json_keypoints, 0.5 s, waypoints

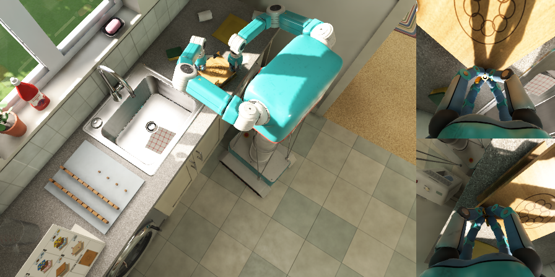R 355 -39 84, 1 1 -100, 100 -1 1, 8, tips 0 -10 123, 11 0 122, 0 11 123, -10 0 122. L 500 87 84, 2 -3 -100, -100 1 -2, 8, tips 0 9 123, 12 0 124, 0 -12 123, -10 0 122. Base. Camera -202 727 1438, 26 -24 -93, -73 -68 -3
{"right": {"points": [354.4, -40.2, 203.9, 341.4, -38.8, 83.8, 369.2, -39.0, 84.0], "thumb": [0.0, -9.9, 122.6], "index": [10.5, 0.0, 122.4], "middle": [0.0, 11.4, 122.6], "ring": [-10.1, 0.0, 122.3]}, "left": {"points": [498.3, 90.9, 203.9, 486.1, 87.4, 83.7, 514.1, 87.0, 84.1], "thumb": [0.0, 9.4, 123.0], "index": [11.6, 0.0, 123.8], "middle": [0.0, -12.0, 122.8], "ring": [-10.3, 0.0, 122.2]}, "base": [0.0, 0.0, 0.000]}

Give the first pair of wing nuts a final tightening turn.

{"right": {"points": [355.2, -40.7, 204.5, 346.4, -38.5, 84.4, 366.2, -41.7, 84.6], "thumb": [0.0, 10.5, 108.8], "index": [-17.5, 1.0, 100.4], "middle": [0.0, -17.9, 101.4], "ring": [17.8, 0.0, 100.5]}, "left": {"points": [498.1, 91.4, 204.4, 489.6, 90.1, 84.3, 509.4, 87.4, 84.6], "thumb": [0.0, -12.7, 107.4], "index": [-20.3, 0.0, 98.8], "middle": [0.0, 18.0, 100.8], "ring": [17.8, 0.5, 100.5]}, "base": [-0.1, 0.0, 0.001]}
